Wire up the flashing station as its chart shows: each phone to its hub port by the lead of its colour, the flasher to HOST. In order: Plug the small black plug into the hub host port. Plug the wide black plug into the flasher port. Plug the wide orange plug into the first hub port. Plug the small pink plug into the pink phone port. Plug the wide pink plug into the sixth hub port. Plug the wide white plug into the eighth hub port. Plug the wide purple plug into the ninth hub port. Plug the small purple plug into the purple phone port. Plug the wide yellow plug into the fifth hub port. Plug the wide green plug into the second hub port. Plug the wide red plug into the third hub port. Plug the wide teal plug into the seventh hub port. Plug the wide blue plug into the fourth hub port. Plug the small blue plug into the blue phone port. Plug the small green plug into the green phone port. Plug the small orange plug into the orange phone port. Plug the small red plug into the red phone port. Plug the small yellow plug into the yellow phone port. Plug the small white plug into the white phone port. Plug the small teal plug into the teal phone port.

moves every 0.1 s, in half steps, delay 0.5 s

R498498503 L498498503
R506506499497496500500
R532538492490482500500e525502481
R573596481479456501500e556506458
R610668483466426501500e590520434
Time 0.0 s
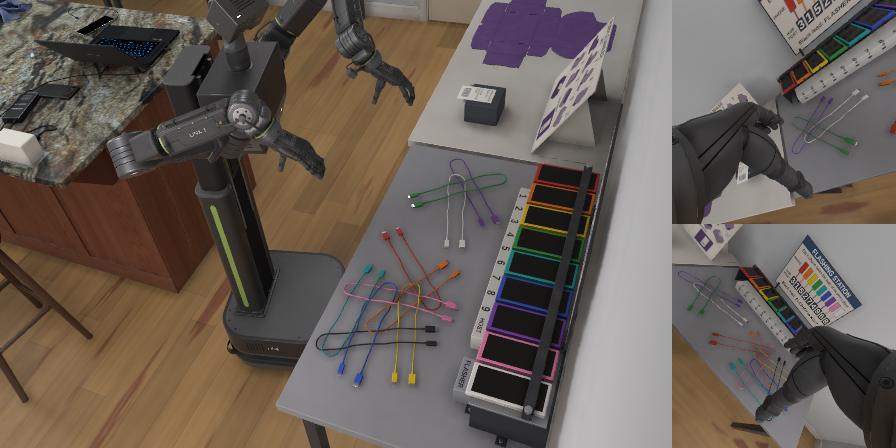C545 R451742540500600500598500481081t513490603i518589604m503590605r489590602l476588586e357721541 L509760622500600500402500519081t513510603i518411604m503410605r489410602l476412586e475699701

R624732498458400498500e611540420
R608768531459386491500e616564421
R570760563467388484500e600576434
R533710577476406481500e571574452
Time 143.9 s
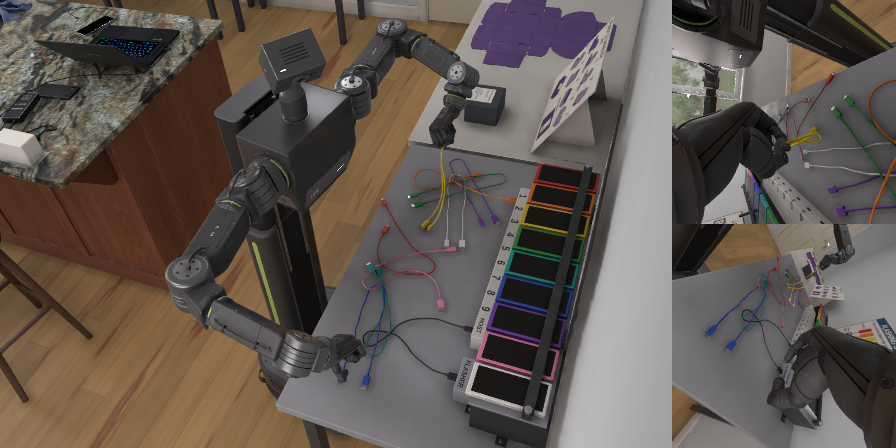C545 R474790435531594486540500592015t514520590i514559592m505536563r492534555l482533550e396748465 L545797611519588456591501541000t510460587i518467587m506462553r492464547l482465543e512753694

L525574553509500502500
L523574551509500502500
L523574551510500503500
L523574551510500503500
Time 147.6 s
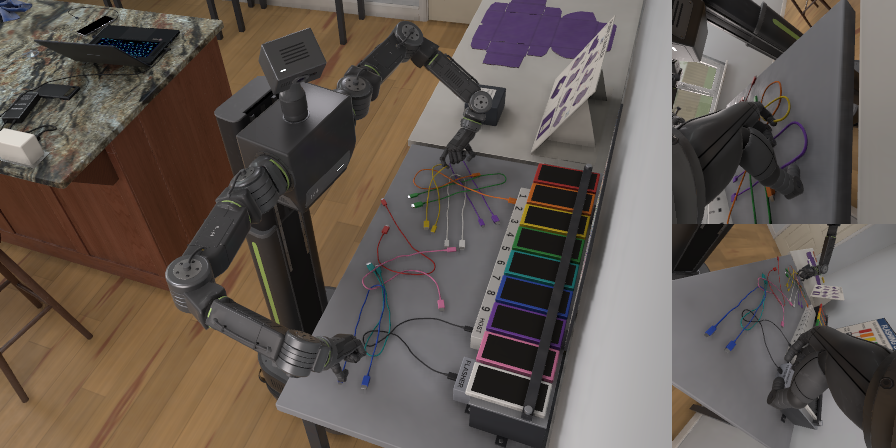C545 R474790435531594486540500592015t514520590i514559592m505536563r492534555l482533550e396748465 L559838640514594469591500541038t513492593i512419591m505464563r492466555l482467549e522755689

L491498495
L483498492
L476498489
L474496487
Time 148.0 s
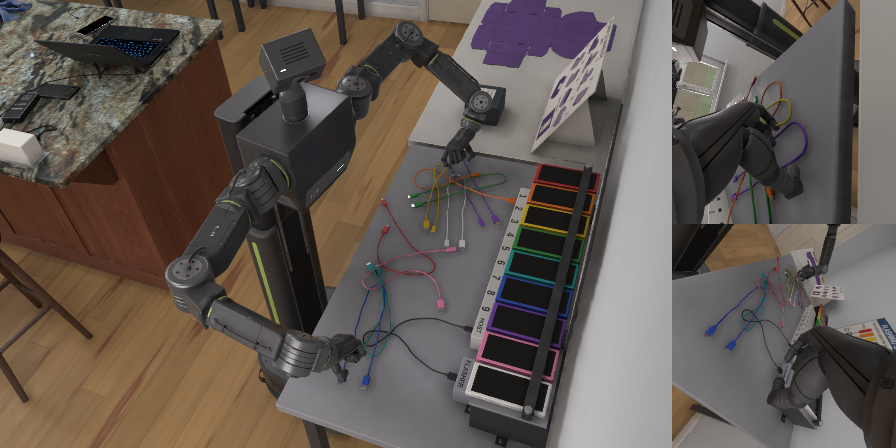C545 R474790435531594486540500592015t514520590i514559592m505536563r492534555l482533550e396748465 L559838640514594469591500541034t513492593i512427593m505464563r492466555l482467549e522755689

L478474486i500499500e482498514
L486448486e473498515
L490428487
L491418488
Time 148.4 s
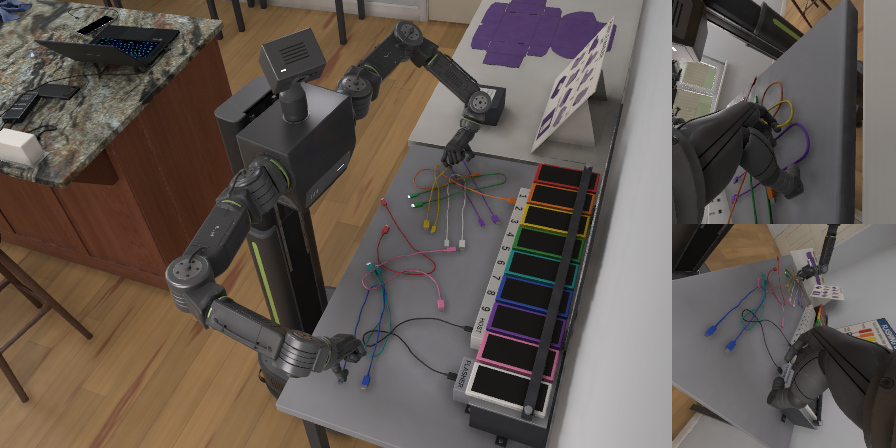C545 R474790435531594486540500592015t514520590i514559592m505536563r492534555l482533550e396748465 L557838639514594469591500541033t513492593i513430593m505463563r492466555l482467549e521754690

L491416488i499499501
L491418488e478478508
L495440491i499499500e489480504
L495466496e497486500
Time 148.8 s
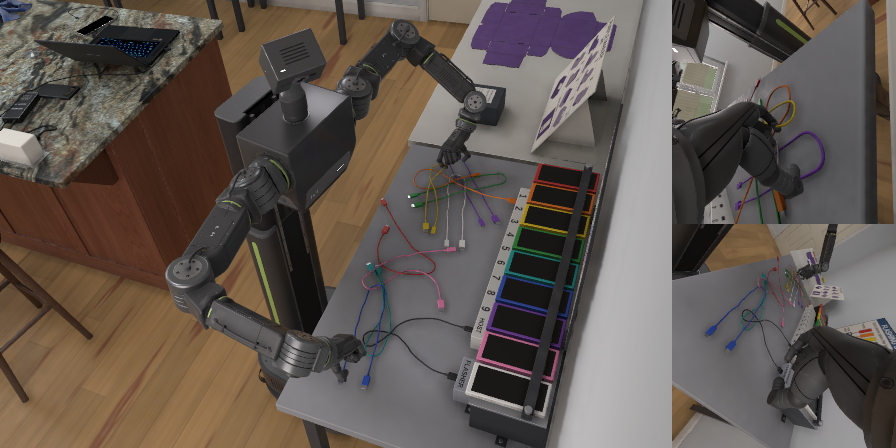C545 R474791435531594486540500592015t514520590i514559592m505536563r492534555l482533550e396748465 L554833637514594469591500541033t513492593i513430593m505464563r492466555l482467549e517753692

Le501492498
hold
hold
hold
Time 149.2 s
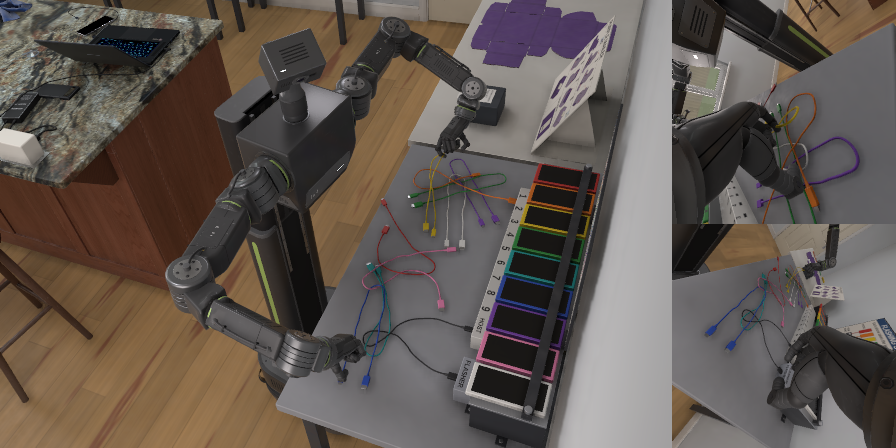C545 R474790435531594486540500592015t514520590i514559592m505536563r492534555l482533550e396748465 L553819635515594469591499541034t513492593i512429594m505464563r492466555l482467549e512751694

hold
hold
Li501500500
hold
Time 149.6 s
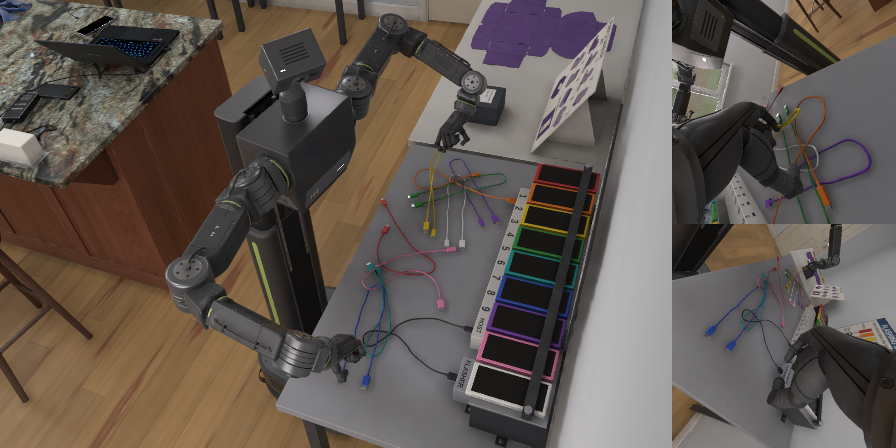C545 R474791435531594486540500592015t514520590i514559592m505536563r492534555l482533550e396748465 L553817634514594469591500541034t513492593i512429593m505464563r492466555l482467549e512750694

hold
hold
hold
hold
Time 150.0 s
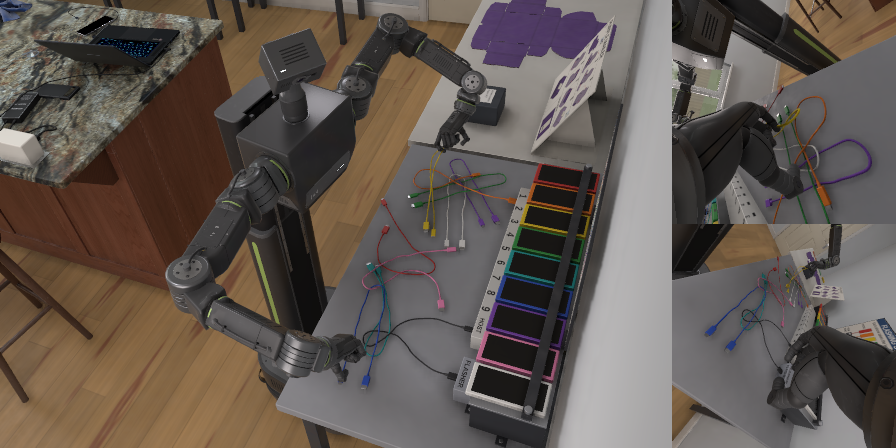C545 R474790435531594486540500592015t514520590i514559592m505536563r492534555l482533550e396748465 L553817634514594469591500541034t513492593i512429593m505464563r492466555l482467549e512750694

hold
hold
Li499500500
Li499500499
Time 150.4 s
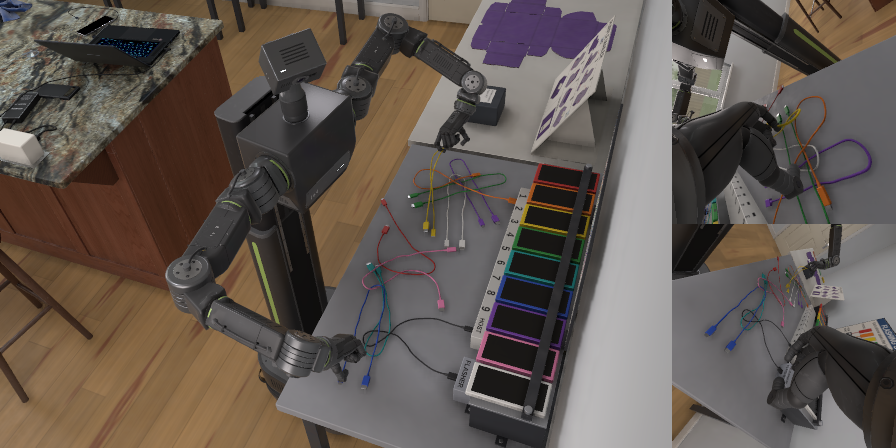C545 R474790435531594486540500592015t514520590i514559592m505536563r492534555l482533550e396748465 L553817634514594469591500541034t513492593i513429593m505464563r492466555l482467549e512750694

hold
L500500503t500503503i500498503
L505510507498496506500t500507508i500491511
L511522511496492512500t500511511i501484511
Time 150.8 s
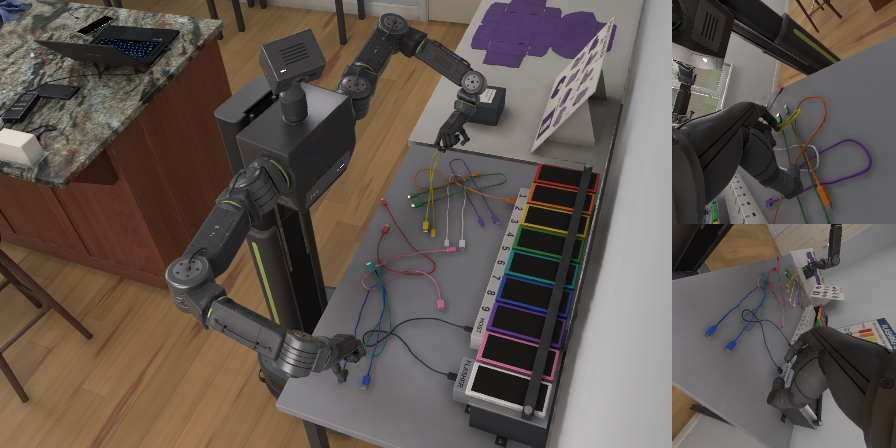C545 R474790435531594486540500592015t514520590i514559592m505536563r492534555l482533550e396748465 L553817634514594469591500541034t513492593i513429593m505464563r492466555l482467549e512750694

L516530515493488515500t502514508i502490508
L519534518493486515500t501511503i502498502
L518534519493486515500t500506500i502504501
L518534519493486515500t499503499i501503500
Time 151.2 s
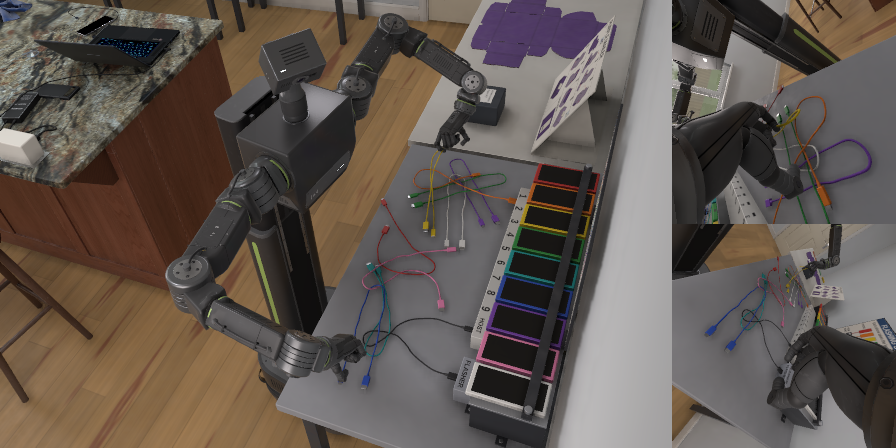C545 R474790435531594486540500592015t514520590i514559592m505536563r492534555l482533550e396748465 L553817635514594469591500541036t513494594i512427595m505464563r492466555l482467549e513750694

L516534518495486516500i500501500
L516534518494486518500
L519534518494486518500i499501500
L516532518493486515500
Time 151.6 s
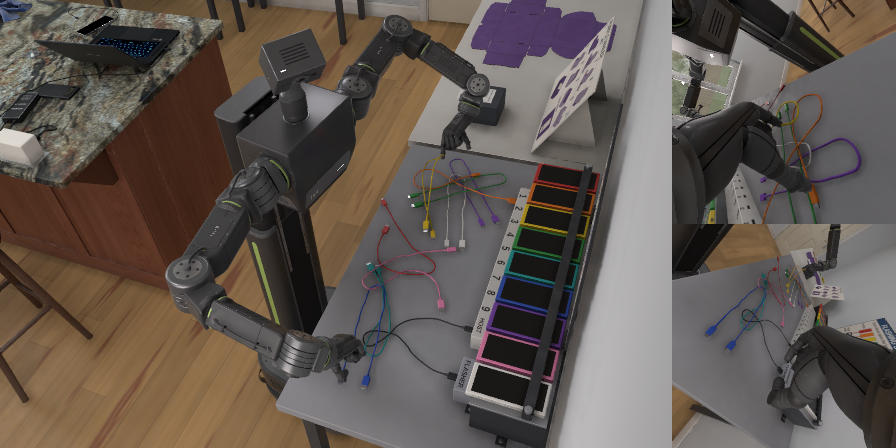C545 R474790435531594486540500592015t514520590i514559592m505536563r492534555l482533550e396748465 L556822637508594466588509547057t514509604i514416605m505464563r492466555l482467549e517751692

L512522514495490509500i499502500
L505512507
Li499502501
L497500500
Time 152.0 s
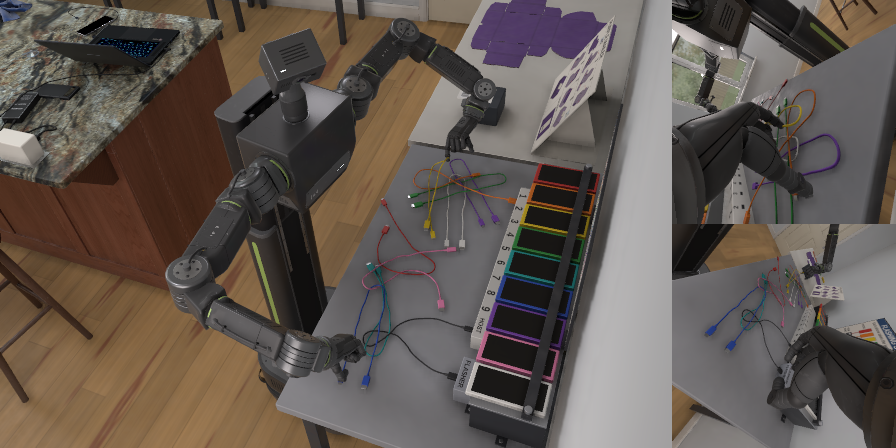C545 R474790435531594486540500592015t514520590i514559592m505536563r492534555l482533550e396748465 L559828640502593463582520553057t513511603i514418605m505464563r492466555l482467549e522754689

L489500494i499502501
L480500487
L472502481
L469496481501498498500i500499499
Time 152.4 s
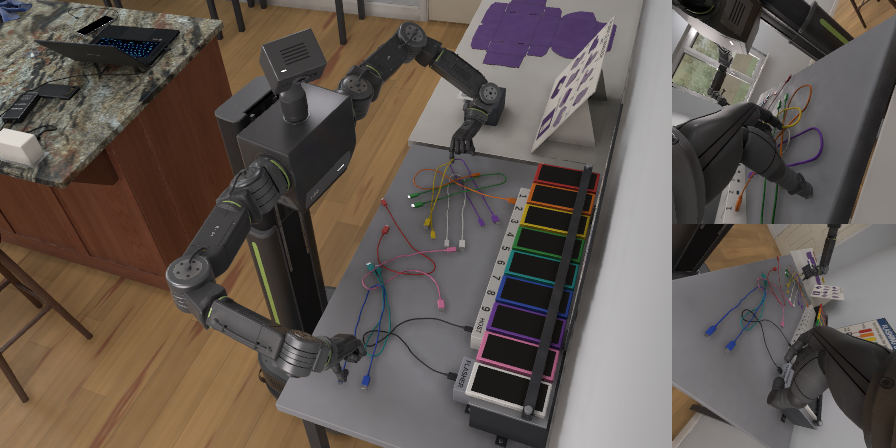C545 R474790435531594486540500592015t514520590i514559592m505536563r492534555l482533550e396748465 L561831641498592460578526557056t513511603i513420605m505464563r492466555l482467549e524755688

L474474482506492492500i500498499
L482448484510486485500i501497499
L487430484513482480500
L490422487514482476500i501498500
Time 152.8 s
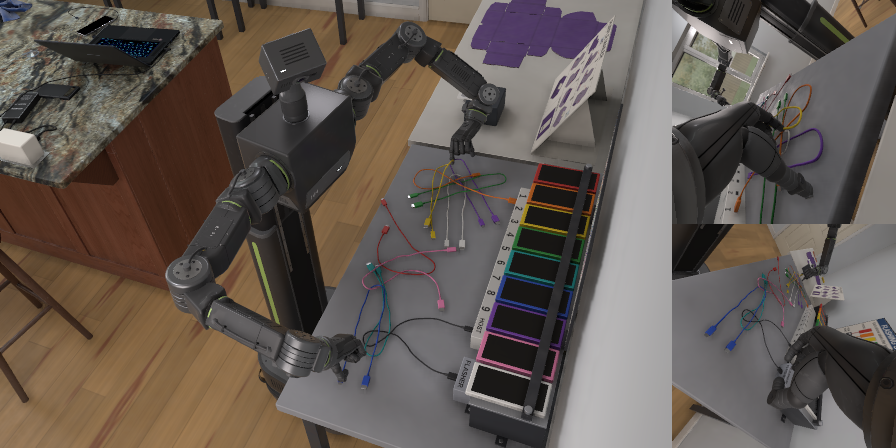C545 R474790435531594486540500592015t514520590i514559592m505536563r492534555l482533550e396748465 L559832640499592460578526557055t513511603i512422607m505464563r492466555l482467549e523754688

L490420487515480474500i500499500e429472526
L493424487514480476500e436476521
L493444489511486483500i500498500e453486514
Li500495499
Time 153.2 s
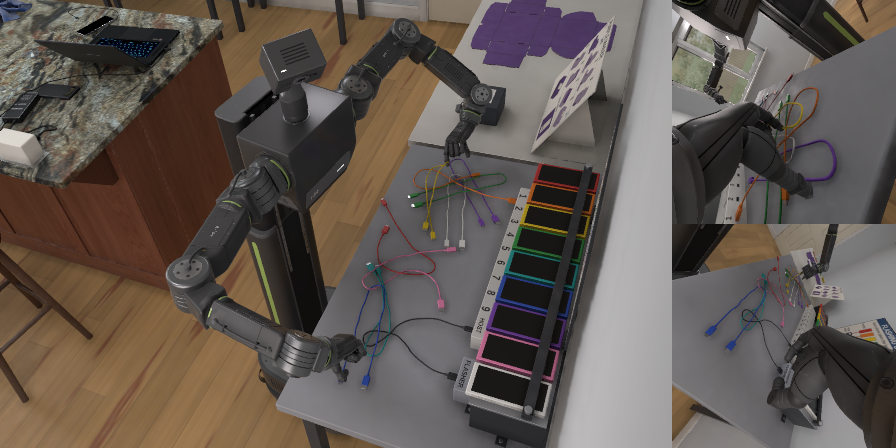C545 R474790435531594486540500592015t514520590i514559592m505536563r492534555l482533550e396748465 L555827637505593464576519562056t513511603i513420606m505464563r492466555l482467549e515750692

Li500493498
Li499493498
Li499495498
Li499497498
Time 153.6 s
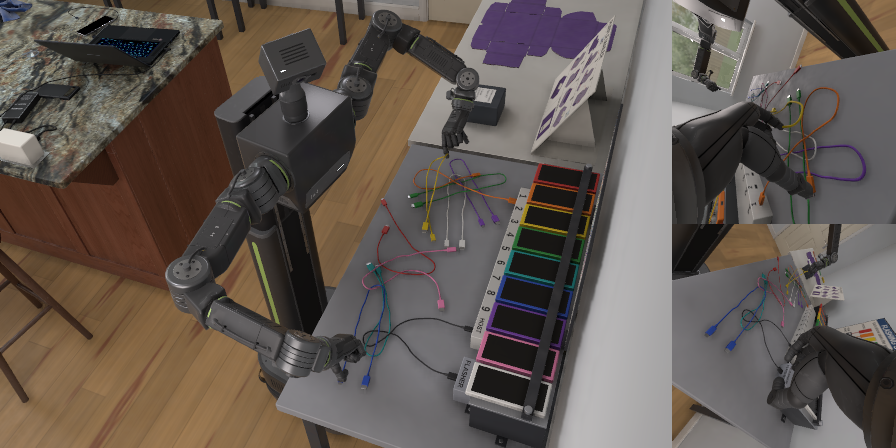C545 R474790435531594486540500592015t514520590i514559592m505536563r492534555l482533550e396748465 L555814635522594475571502571057t513511603i513419606m505464563r492466555l482467549e504746696

Li500499499
hold
Li500502501
Li500504501
